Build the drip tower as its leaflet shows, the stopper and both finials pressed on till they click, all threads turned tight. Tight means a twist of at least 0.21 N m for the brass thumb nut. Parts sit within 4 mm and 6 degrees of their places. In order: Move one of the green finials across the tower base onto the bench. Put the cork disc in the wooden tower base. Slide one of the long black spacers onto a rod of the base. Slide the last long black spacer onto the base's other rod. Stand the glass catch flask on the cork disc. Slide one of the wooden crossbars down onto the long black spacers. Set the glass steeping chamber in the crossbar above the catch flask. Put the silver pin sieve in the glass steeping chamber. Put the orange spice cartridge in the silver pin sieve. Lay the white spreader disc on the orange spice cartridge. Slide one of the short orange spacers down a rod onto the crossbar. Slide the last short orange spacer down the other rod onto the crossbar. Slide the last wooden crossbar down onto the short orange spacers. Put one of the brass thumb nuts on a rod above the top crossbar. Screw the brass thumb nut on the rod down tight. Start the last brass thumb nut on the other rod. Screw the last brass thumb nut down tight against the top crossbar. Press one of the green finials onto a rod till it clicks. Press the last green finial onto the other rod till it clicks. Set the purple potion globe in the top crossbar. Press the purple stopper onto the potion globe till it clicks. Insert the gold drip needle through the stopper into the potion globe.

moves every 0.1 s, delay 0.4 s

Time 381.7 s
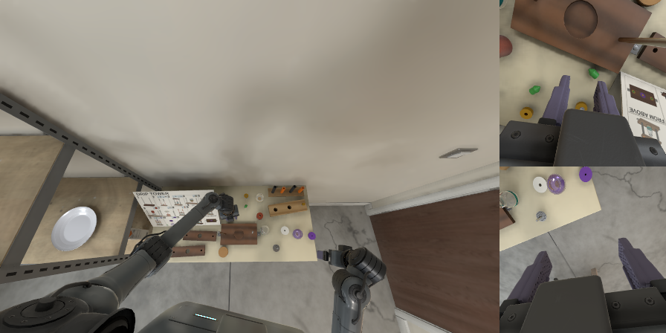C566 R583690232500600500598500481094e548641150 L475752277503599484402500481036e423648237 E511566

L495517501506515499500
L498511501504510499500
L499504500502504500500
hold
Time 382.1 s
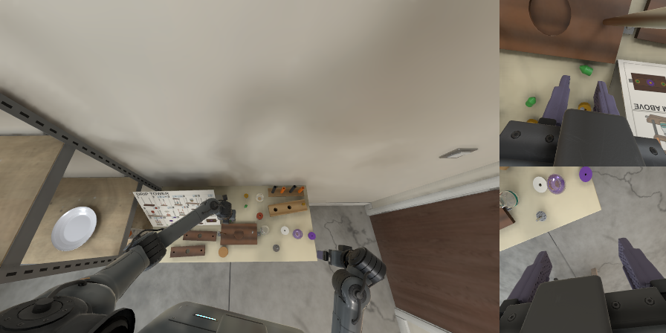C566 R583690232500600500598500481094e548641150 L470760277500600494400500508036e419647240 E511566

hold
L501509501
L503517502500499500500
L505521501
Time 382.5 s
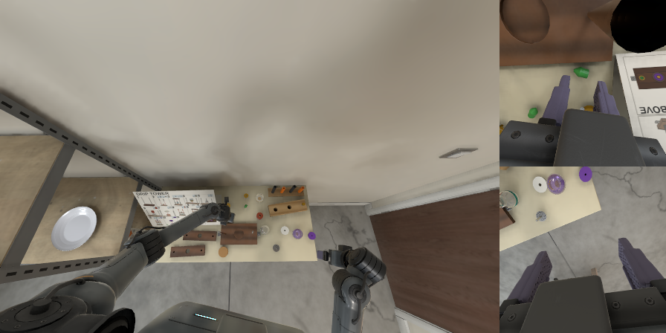C566 R583690232500600500598500481094e548641150 L468765278500600500403500523036e419646242 E511566

L502521500
L500517500
L500511501
L500505500
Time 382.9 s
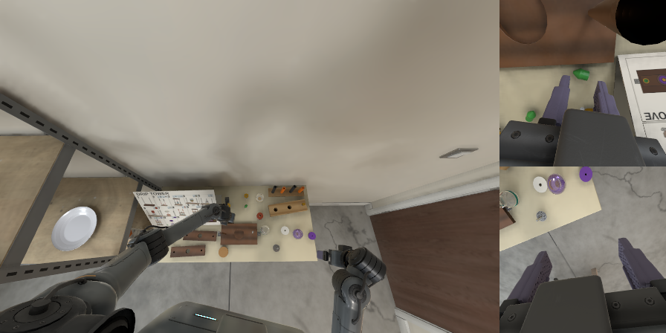C566 R583690232500600500598500481094e548641150 L469770278500600500403500522036e426647243 E511566

hold
hold
L500500500500500500465
hold
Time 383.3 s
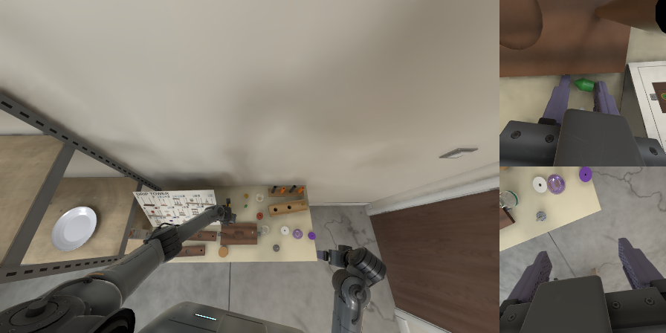C566 R583690232500600500598500481094e548641150 L469776278500600500403500522036e434646245 E511566

hold
hold
hold
hold
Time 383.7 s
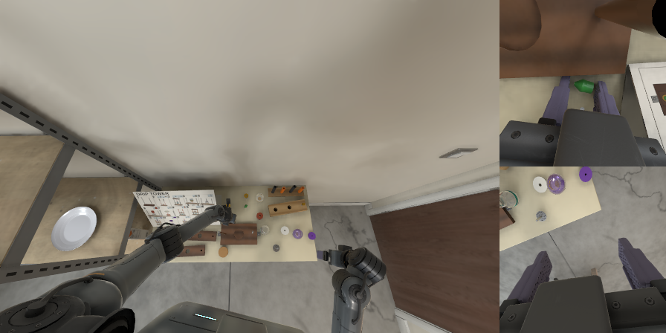C566 R583690232500600500598500481094e548641150 L469776278500600500403500522036e433647245 E511566

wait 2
L500490500
L500478500e468502490
L499470500
L502465498
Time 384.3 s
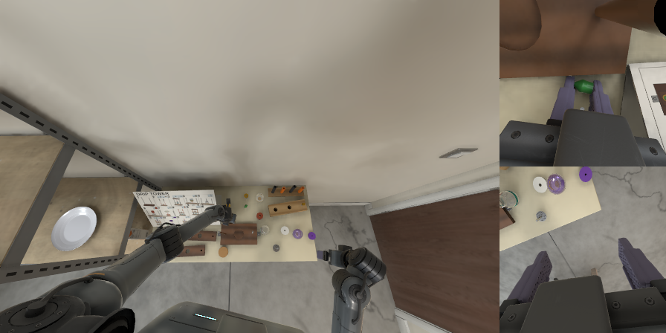C566 R583690232500600500598500481094e548641150 L469776278500600500403500522024e434647245 E511566

L507458497
L512453493
L519454487
L524460480
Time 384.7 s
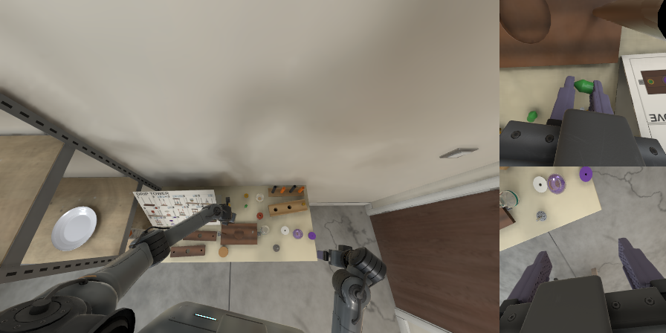C566 R583690232500600500598500481094e548641150 L470766278500600500403500523024e423647242 E511566

L525473469
L523487459
L519503453e500504481
L515515453
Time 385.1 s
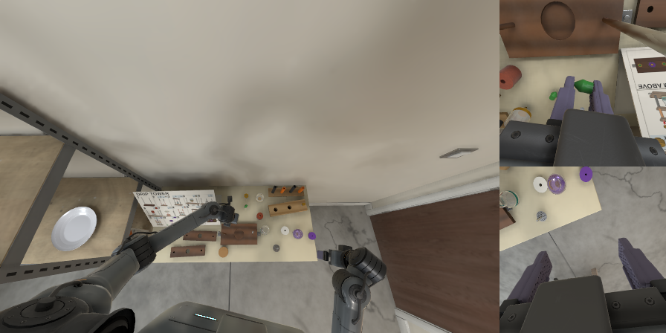C566 R583690232500600500598500481094e548641150 L477744273500600500403500523024e412646236 E511566

L511524454
L509530458
L509535462
L509539466
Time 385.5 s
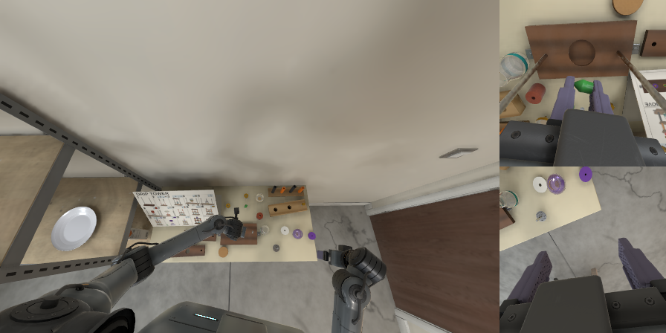C566 R583690232500600500598500481094e548641150 L485743256500600500403500522024e412648230 E511566

L508541475
L506540483
L504531492
L501521497
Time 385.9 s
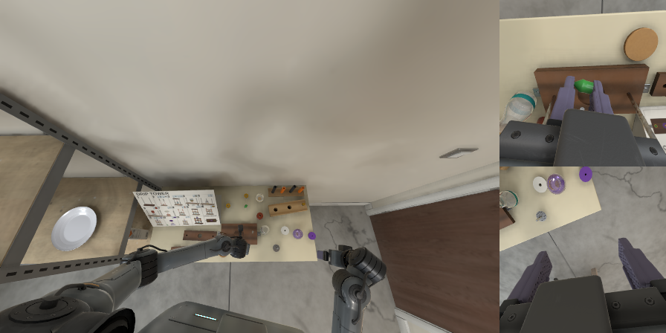C566 R583690232500600500598500481094e548641150 L490759236500600500403500522024e419650228 E511566

L499513500
L500509500
L500505500
hold
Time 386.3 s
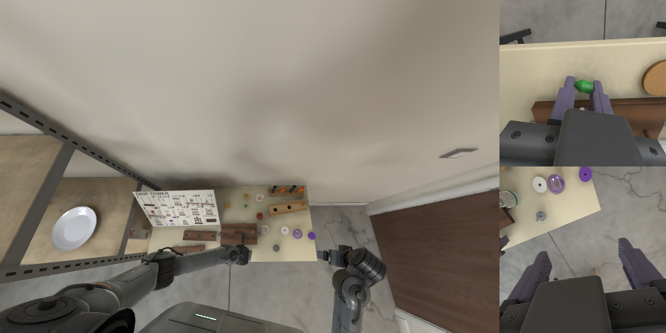C566 R583690232500600500598500481094e548641150 L491774232500600500403500522024e431651227 E511566

hold
hold
L501500500500500500513
hold
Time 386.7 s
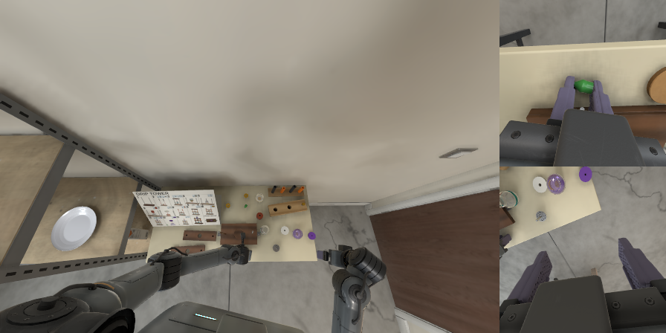C566 R583690232500600500598500481094e548641150 L491776232500600500403500522024e434651226 E511566

L500500500
hold
hold
hold
L500498500
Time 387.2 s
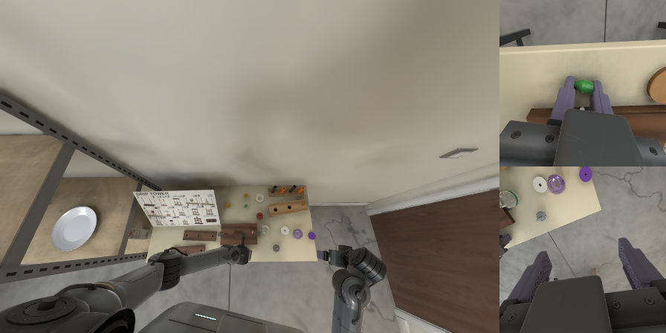C566 R583690232500600500598500481094e548641150 L491776232500600500403500522024e434651227 E511566

L500489500
L500481499500498500540
L499482500500493500540
L499487500500488500540e486500489
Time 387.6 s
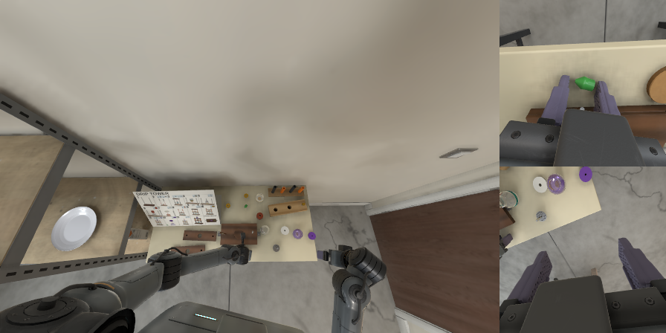C566 R583690232500600500598500481094e548641150 L491776232500600500403500522037e434651227 E511566

L499491499500484500540
L497493498500482500532
L495493500500481500500
L494494500500481500500
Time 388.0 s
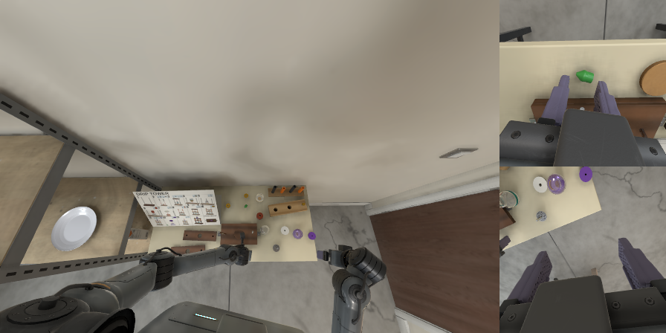C566 R583690232500600500598500481094e548641150 L491769232500600500401500515039e426651225 E511566

L493495499500482500500
L493496499500482500500
L493497499500482500500
L493498499500482500500
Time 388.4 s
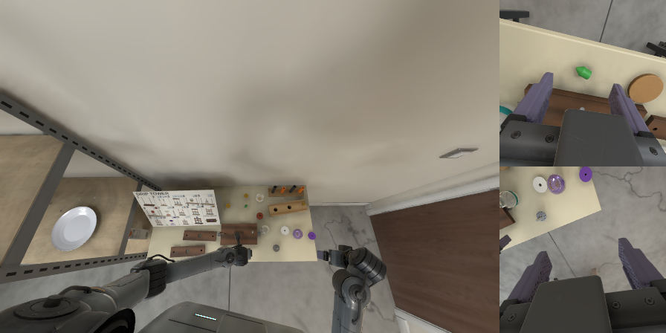C566 R583690232500600500598500481094e548641150 L490766232500600500400500492079e423651220 E511566

L491499499500482500500
L491499499500481500500
L491499500500481500500
L491500499500482500500
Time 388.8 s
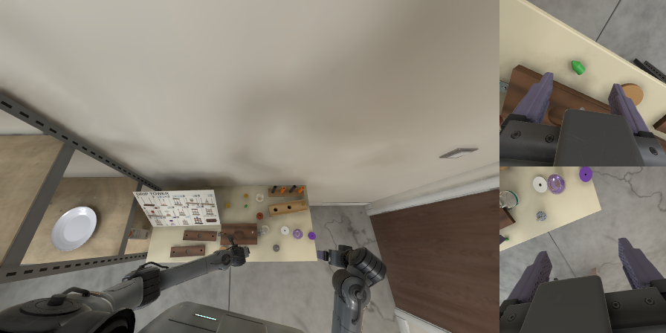C566 R583690232500600500598500481094e548641150 L487764231500600500407500464079e420651215 E511566

L491500499500482500500
L492500500500482500500
L492500500501482500500
L492500500501482500500
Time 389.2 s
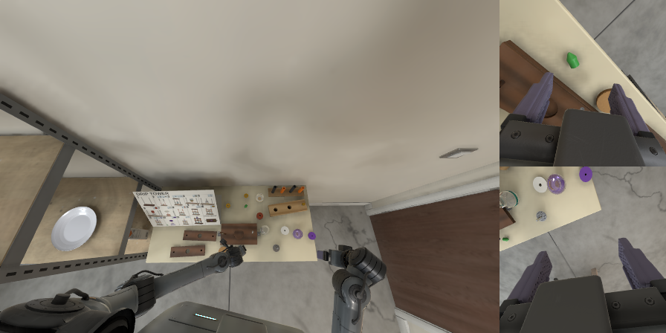C566 R583690232500600500598500481094e548641150 L483764231500600499421500439079e417650209 E511566

L491499500500482500500
L492499500500482500500e502497484
L492499500500481500500
L492498499500481500500
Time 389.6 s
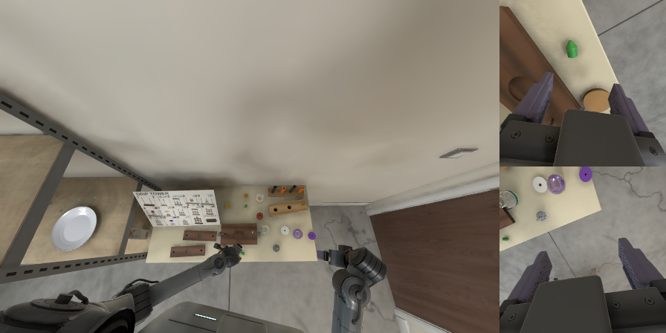C566 R583690232500600500598500481094e548641150 L479764231501600500440500420079e416649204 E511566

L491498501500482501500
L492498501500482500500
L492498501500482500500
L491498500500482500500
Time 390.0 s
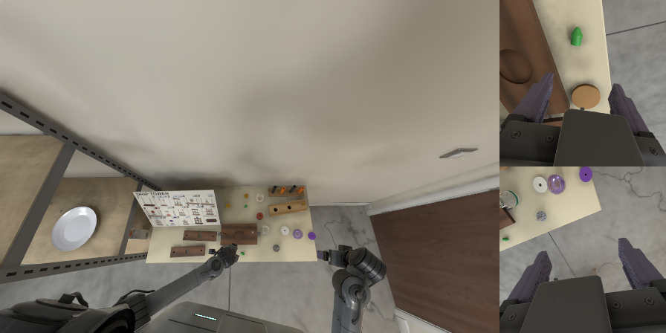C566 R583690232500600500598500481094e548641150 L476763231501600500465500406079e416648197 E511566

L492497501500482500500
L492497501500482500500
L492498501500482500500
L492498500500482500500
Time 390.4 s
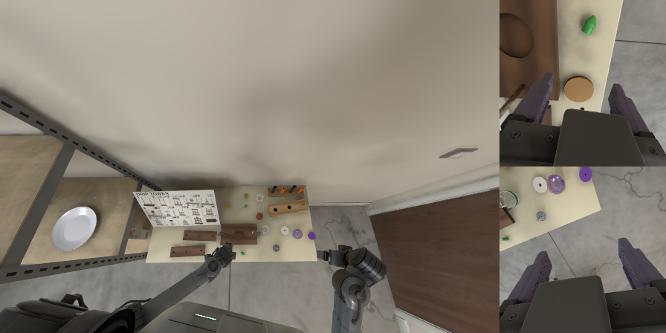C566 R583690232500600500598500481094e548641150 L472762231500600500493500400079e417647192 E511566

L492498501500481500500
L492499500500481500500
L492500500500482501500
L492501500500482501500
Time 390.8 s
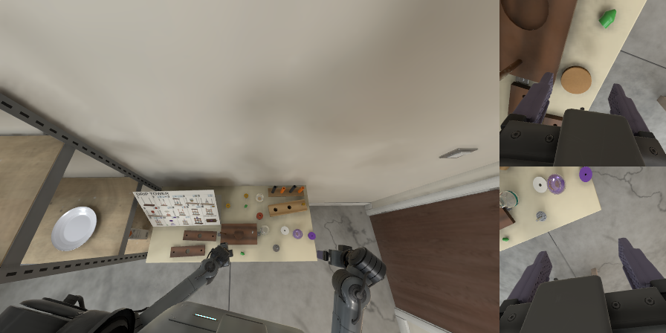C566 R583690232500600500598500481094e548641150 L468761231501600500524500403079e419645185 E511566

L492503502500482500500
L494505501500482500500
L496506500500482500500
L498506499500484500500
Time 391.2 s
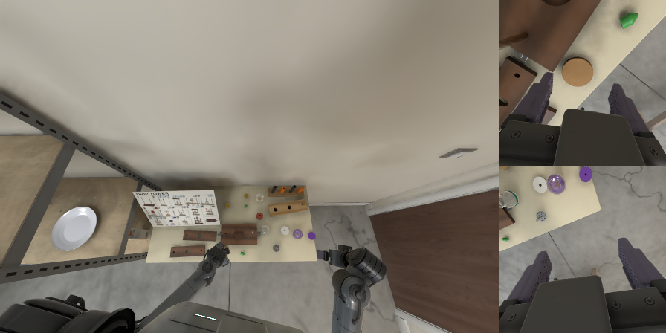C566 R583690232500600500598500481094e548641150 L464761231500600500550500414079e423644180 E511566

L499504500500491500500
hold
hold
L500500500500500500500
